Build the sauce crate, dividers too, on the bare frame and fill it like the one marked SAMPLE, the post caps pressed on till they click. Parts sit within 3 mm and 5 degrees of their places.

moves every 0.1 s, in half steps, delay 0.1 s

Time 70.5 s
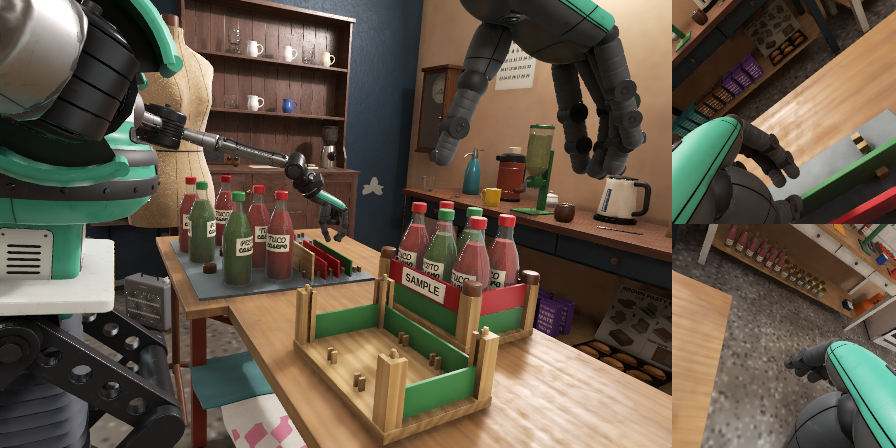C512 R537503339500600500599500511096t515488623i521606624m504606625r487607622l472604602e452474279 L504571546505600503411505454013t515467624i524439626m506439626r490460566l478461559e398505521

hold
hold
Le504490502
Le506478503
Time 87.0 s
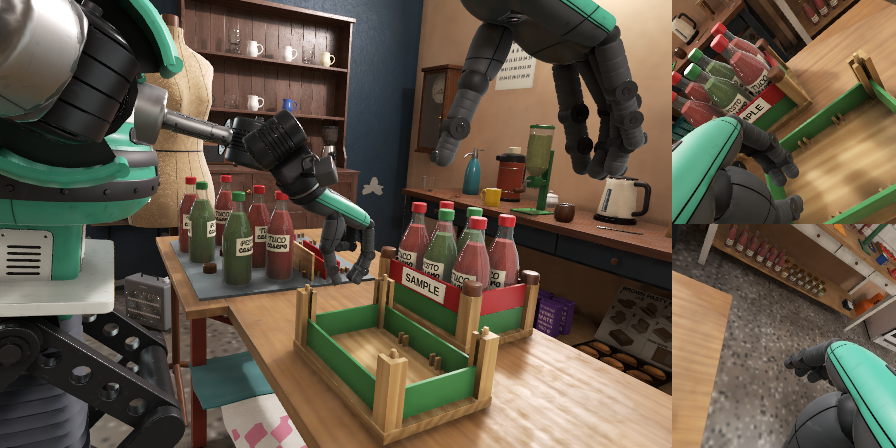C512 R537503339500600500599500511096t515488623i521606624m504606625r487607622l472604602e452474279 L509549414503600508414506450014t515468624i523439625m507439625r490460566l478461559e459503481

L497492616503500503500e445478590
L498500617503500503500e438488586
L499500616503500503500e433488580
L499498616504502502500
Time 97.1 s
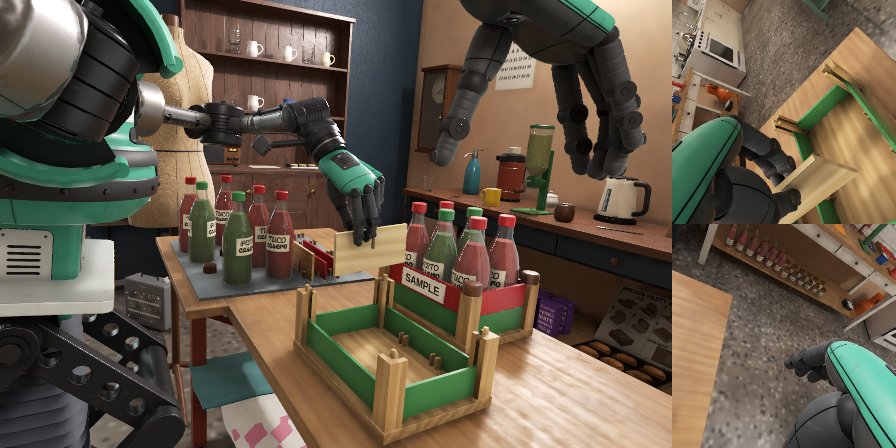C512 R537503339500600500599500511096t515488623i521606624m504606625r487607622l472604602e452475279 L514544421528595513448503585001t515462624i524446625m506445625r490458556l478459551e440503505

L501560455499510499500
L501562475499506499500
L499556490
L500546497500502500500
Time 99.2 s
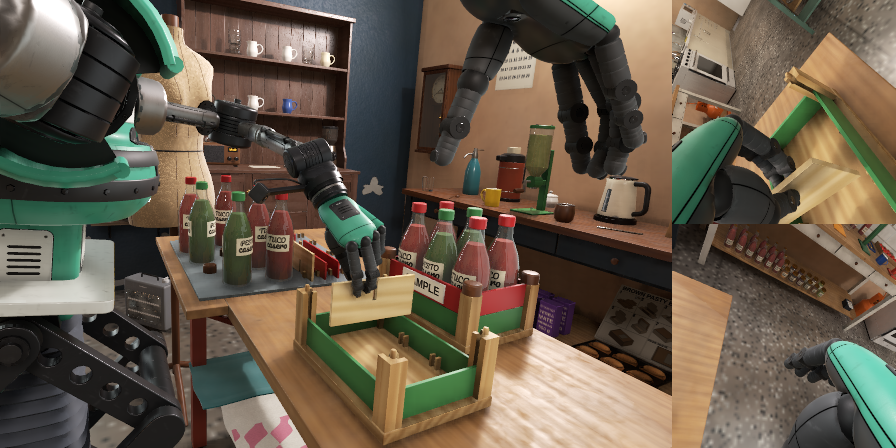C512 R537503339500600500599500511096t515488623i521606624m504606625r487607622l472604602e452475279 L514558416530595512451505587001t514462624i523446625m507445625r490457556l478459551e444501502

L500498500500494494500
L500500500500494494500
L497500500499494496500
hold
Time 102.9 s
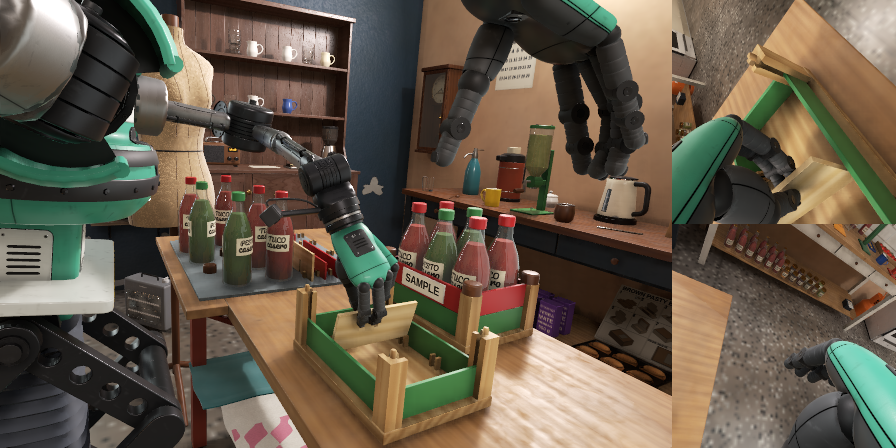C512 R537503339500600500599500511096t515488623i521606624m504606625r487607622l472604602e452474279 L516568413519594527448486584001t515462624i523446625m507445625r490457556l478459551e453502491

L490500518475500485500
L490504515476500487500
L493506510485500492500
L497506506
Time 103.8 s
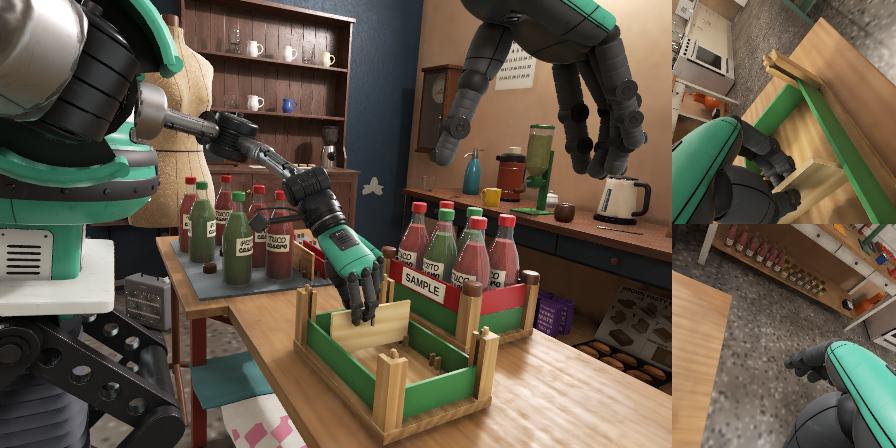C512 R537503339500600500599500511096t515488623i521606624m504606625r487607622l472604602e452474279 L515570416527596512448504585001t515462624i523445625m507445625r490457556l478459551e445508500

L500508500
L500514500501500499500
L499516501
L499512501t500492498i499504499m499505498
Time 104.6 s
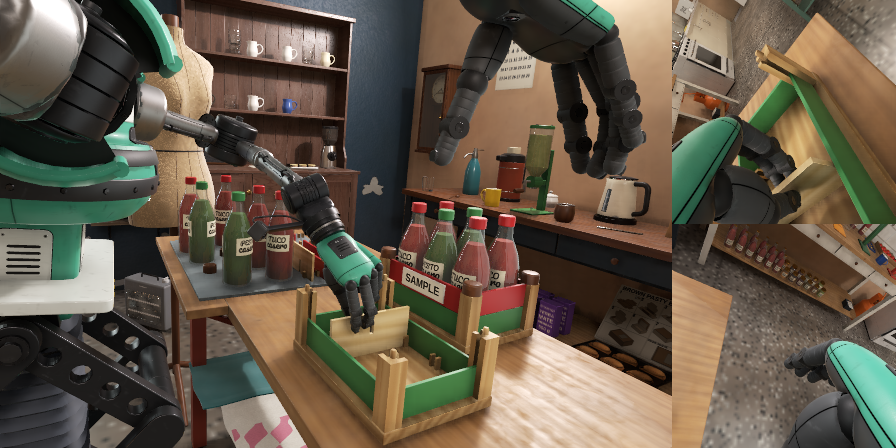C512 R536503339500600500599500511096t515488623i521606624m504606625r487607622l472604602e452474279 L515573416528595512448504585004t514463625i523444625m507444625r490457556l478459551e445510499

Lt500502500i500497500m500497500
Lt501505500i500495500m500495500r500501501l500501501
Lt501504500r500500503l501502503
Lr500501504l501502505
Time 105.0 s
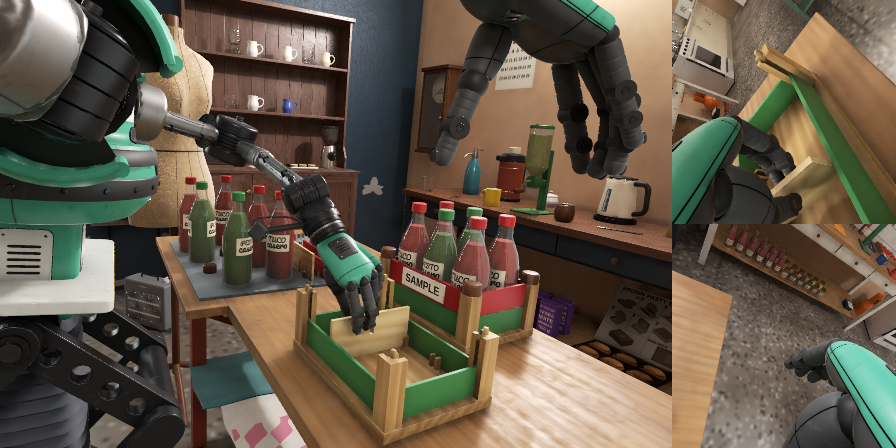C512 R537503339500600500599500511096t515488623i521606624m504606625r487607622l472604602e452474279 L515573416528595512448504585013t515467625i523440625m507439625r490458557l478460552e445510499

Lr500502507
hold
Lr500501505l500500502
Lr500500502
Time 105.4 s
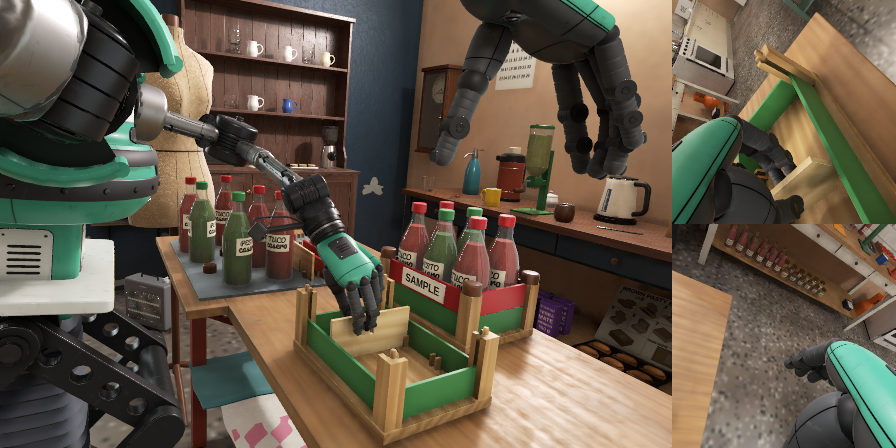C512 R537503339500600500599500511096t515488623i521606624m504606625r487607622l472604602e452474279 L515573416528595512448504585014t515468625i523439625m507438626r490460565l478461557e445510499

Lr500500502l500500502
hold
L500496500l501500502
L500476500e503480503
L500452506
L498438524499494501500
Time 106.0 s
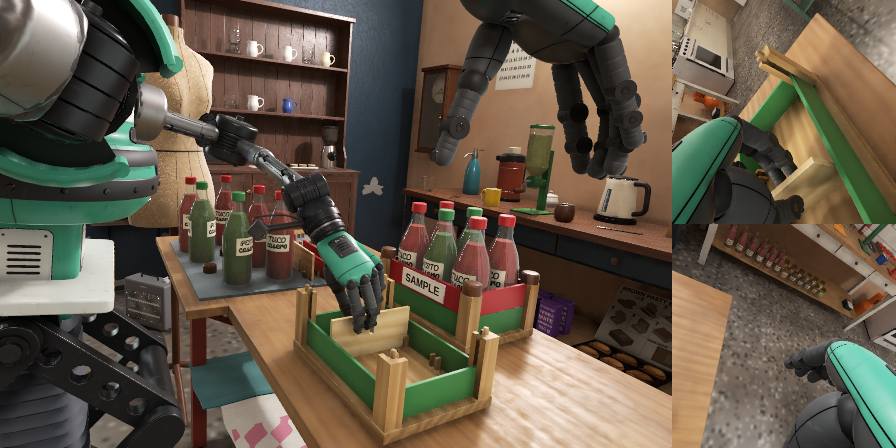C512 R537503339500600500599500511096t515488623i521606624m504606625r487607622l472604602e452474279 L515570416528595512448504585015t515468625i523439625m507438626r490460566l479461559e445506500

L497440549497488503500t500499500m500501500
L498460582494484503500
L497482605493480501500
L495498617493476501500
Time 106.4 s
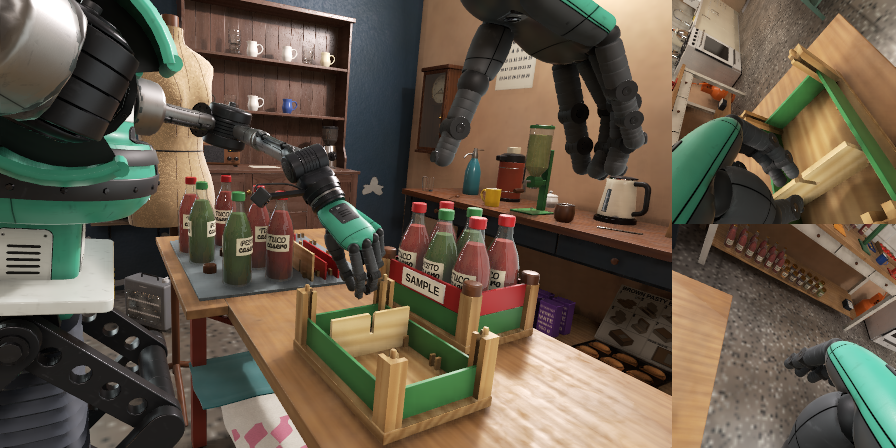C512 R537503339500600500599500511096t515488623i521606624m504606625r487607622l472604602e452474279 L514560428526596512441506580013t515467625i523439625m507439626r490460566l479461559e435502509

L494500619494474503500e425488543
L497500619494476503500e430486536
L497498616494476503500e430490530
L495500617491476503500e433492525
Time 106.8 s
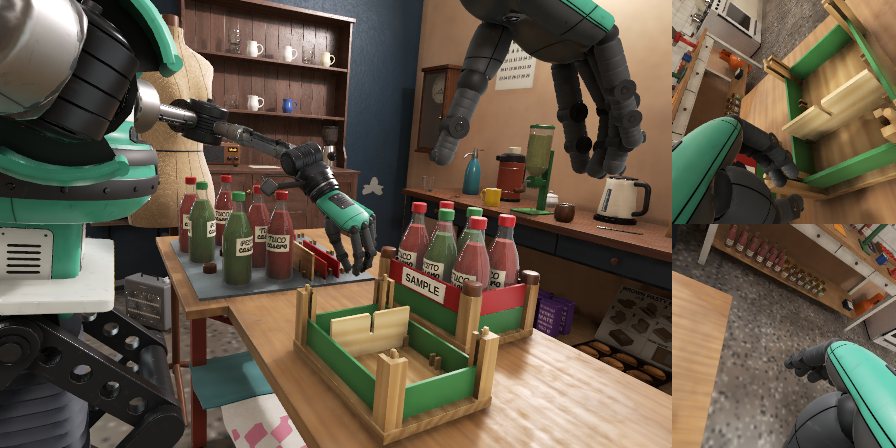C512 R536503339500600500599500511096t515488623i521606624m504606625r487607622l472604602e452474279 L513560455522597511426509567013t515467625i523439625m507439625r490460566l479461559e420500517

L497498619491474503500
L497500619494474503500
L495498617494476503500
L492498617493476501500
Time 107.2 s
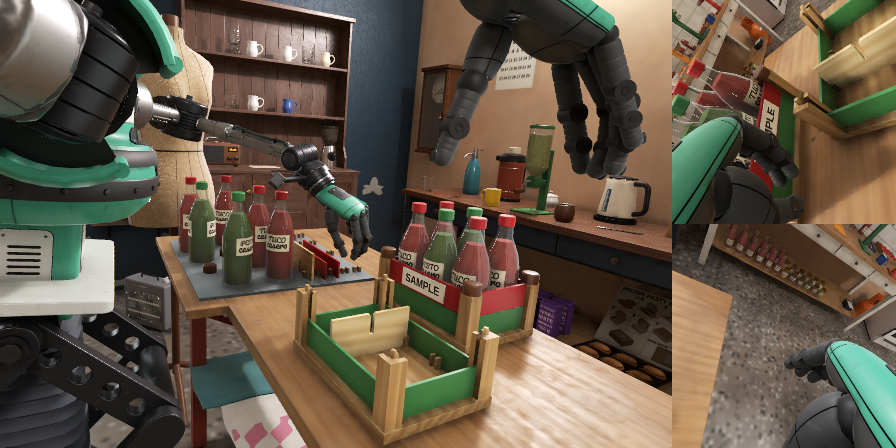C512 R536503339500600500599500511096t515488623i521606624m504606625r487607622l472604602e452475279 L512559480519598509416511552013t515467625i523439625m507439625r490460566l479461559e408499521

L490498617493476501500
L482498616493474501500
L477500615493474504500e459490503
L470500614493474504500
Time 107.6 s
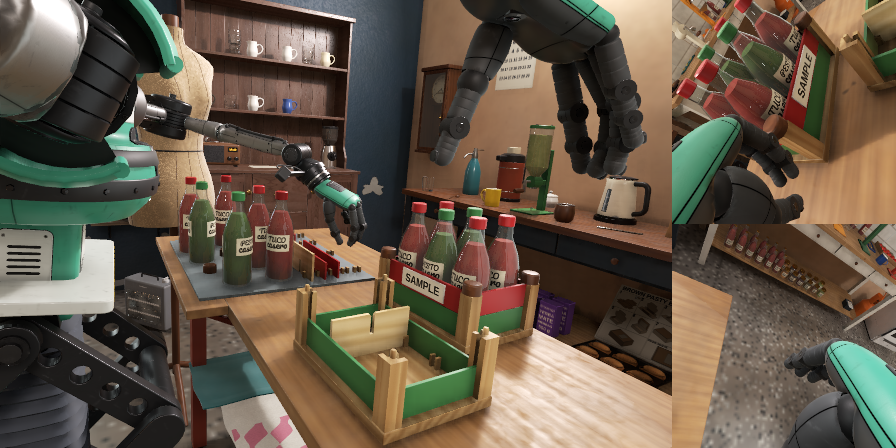C512 R537503339500600500599500511096t515488623i521606624m504606625r487607622l472604602e452474279 L510559500517598507408513538013t515467625i523439625m507439625r490460566l479461559e398498522

L466498612493474501500
L457500609493474501500
L452498609493474501500
L445500604494476503500
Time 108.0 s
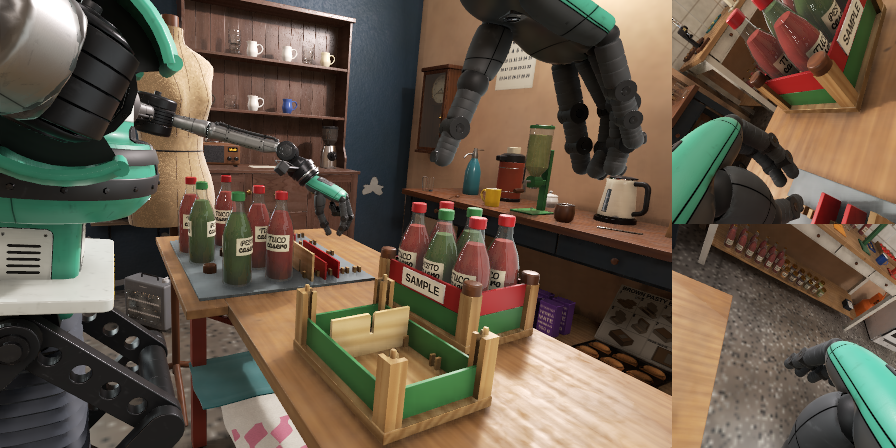C512 R537503339500600500599500511096t515488623i521606624m504606625r487607622l472604602e452474279 L502559523515599504403513520013t515467625i523439625m507439625r490460566l479461559e389497522

L440498600494476503500
L435498597493476501500
L431498596491474503500
L428500593491474503500
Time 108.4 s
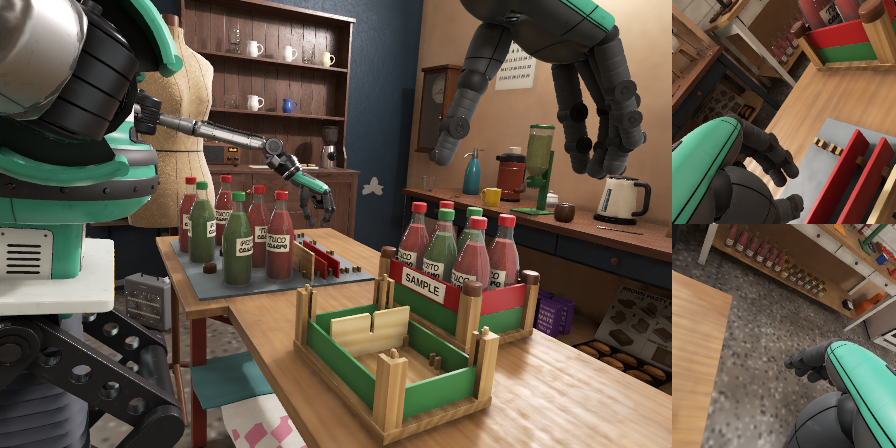C512 R537503339500600500599500511096t515488623i521606624m504606625r487607622l472604602e452474279 L489558544513599501401513502013t515467625i523439625m507439625r490460566l479461559e381497521

L427500591494476503500
L424500591494476503500
L424498591494476503500
L427498591493476501500
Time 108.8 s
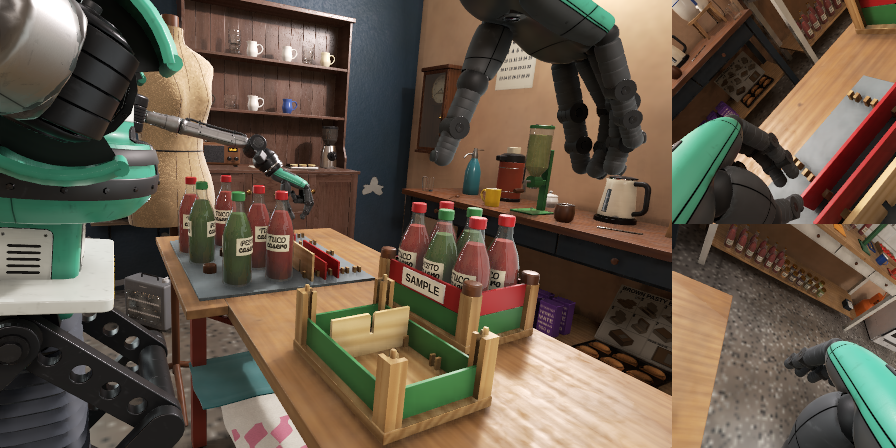C512 R536503339500600500599500511096t515488623i521606624m504606625r487607622l472604602e452474279 L474559563511599498402511483013t515467625i523439625m507439625r490460566l479461559e375496519

L427500591493476501500
L427500591493476501500
L427498591493476504500
L427504588493476504500
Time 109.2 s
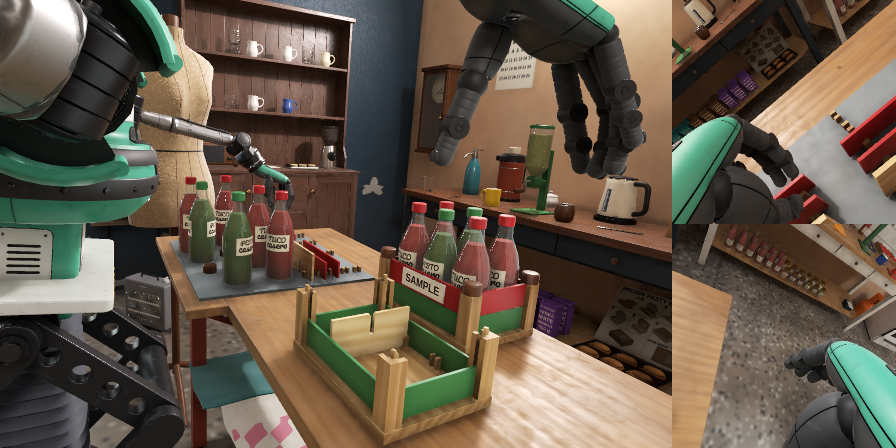C512 R536503339500600500599500511096t515488623i521606624m504606625r487607622l472604602e452474279 L457558584511599494407508465013t515467625i523439625m507439625r490460566l479461559e375496519

L434510582494478503500e528502506
L452526557496484501500
L476532530500492500500
L491530508
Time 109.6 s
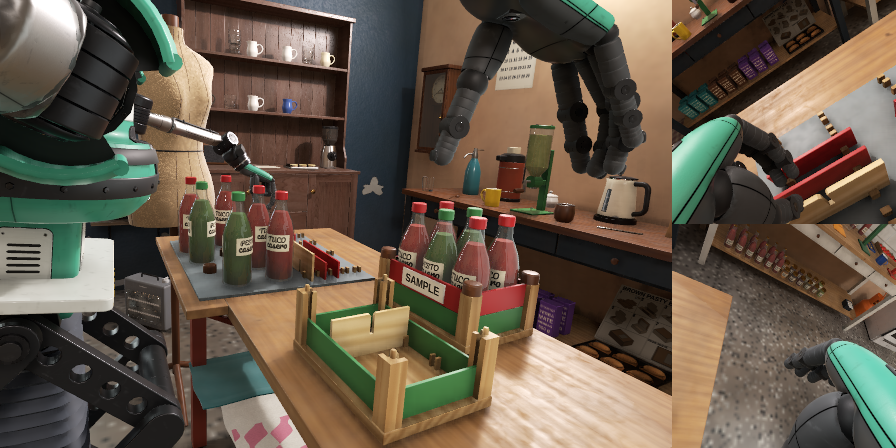C512 R536503339500600500599500511096t515488623i521606624m504606625r487607622l472604602e452474279 L447562596511599491411506454013t515467625i523439625m507439625r490460566l479461559e380498520

L500510503501498501500
hold
L501500499
L500502500
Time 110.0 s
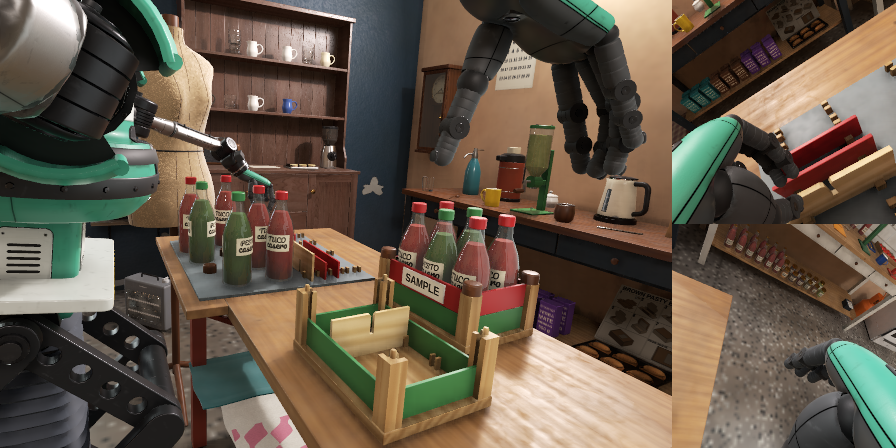C512 R536503339500600500599500511096t515488623i521606624m504606625r487607622l472604602e452474279 L447564596511599492412506453013t515467625i523439625m507439625r490460566l479461559e381498520

L501514499
L504524499
L503532500
L500530500
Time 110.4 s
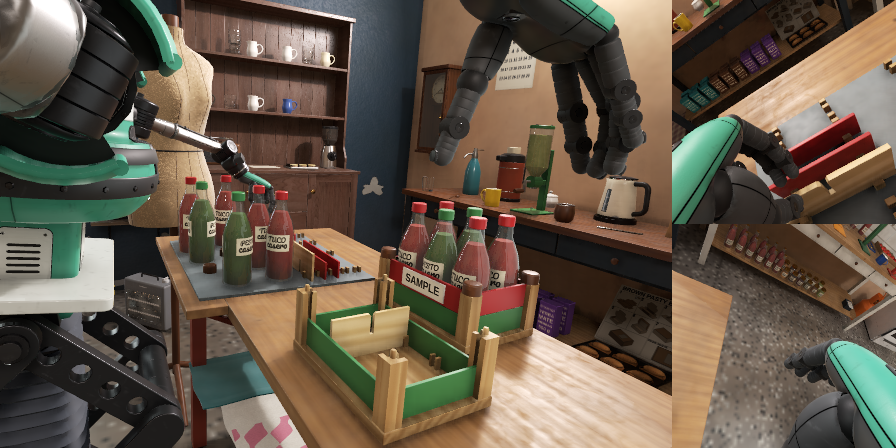C512 R536503339500600500599500511096t515488623i521606624m504606625r487607622l472604602e452474279 L447568596511599492412506453013t515467625i523439625m507439625r490460566l479461559e383500521

L500524500
L500518500
L499518499
L499516499
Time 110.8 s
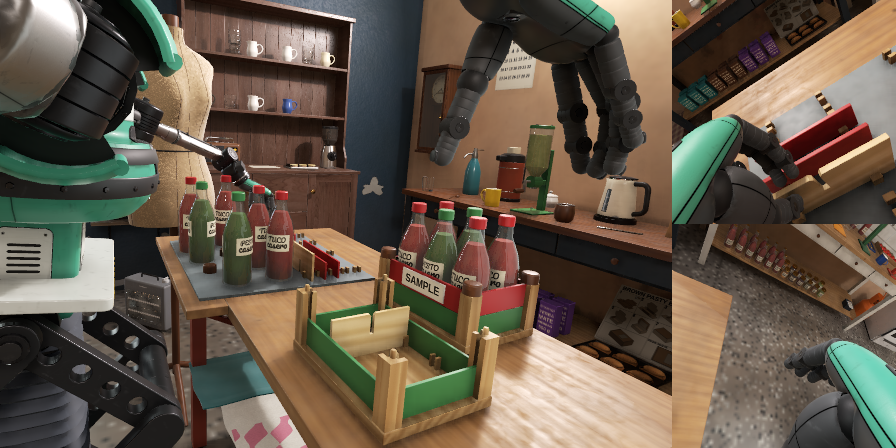C512 R536503339500600500599500511096t515488623i521606624m504606625r487607622l472604602e452474279 L447573597511599492412506453013t515467625i523439625m507439625r490460566l479461559e384502521

L500510500
hold
hold
Lt500496500i500502500m500503500
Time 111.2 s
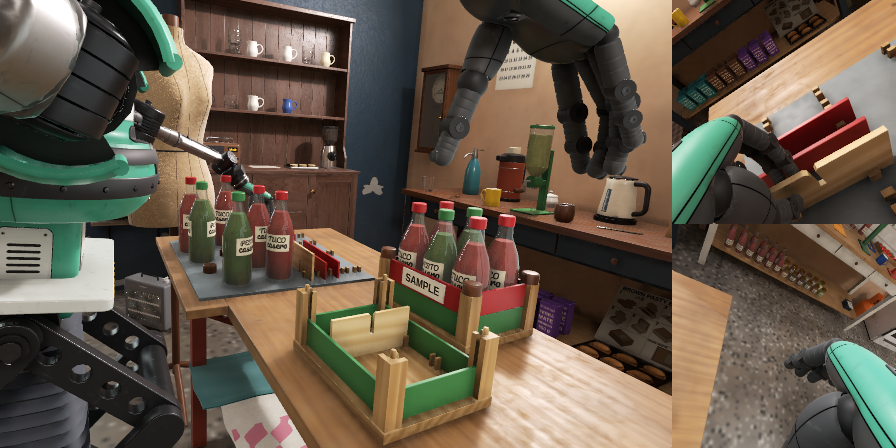C512 R537503339500600500599500511096t515488623i521606624m504606625r487607622l472604602e452474279 L447574596511599492412506453013t515467625i523439625m507439625r490460566l479461559e385502521

Lt500494500i500504500m500506500
Li500504500
Lt500494500i500505500m500506500
Lt500499499i500505500m499501499
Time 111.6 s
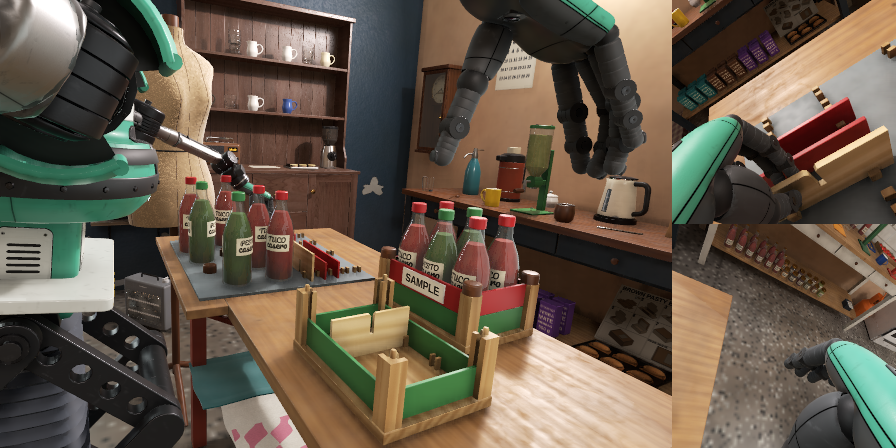C512 R536503339500600500599500511096t515488623i521606624m504606625r487607622l472604602e452474279 L447574596511599492412506453004t515463625i523443625m507444626r490460566l479461559e385502521

Li500505500
Lt500494498i500501499m499503498
Lt501488498i499501499m500505499r500500498l500500499
Lt501484496i499503498m500507498r500500497l500500497
